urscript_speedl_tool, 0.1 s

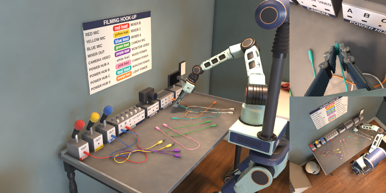R 197 828 1842, -50 87 2, 4 0 100, 11. Base. Camera 899, -1 39 92, 100 3 0

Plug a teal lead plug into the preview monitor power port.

speedl(in_tool([-0.027, 0.221, -0.114, -0.34, -0.02, 0.56]), a=5)
rq_move(254)
set_base([0.000, 0.000, 0.00])
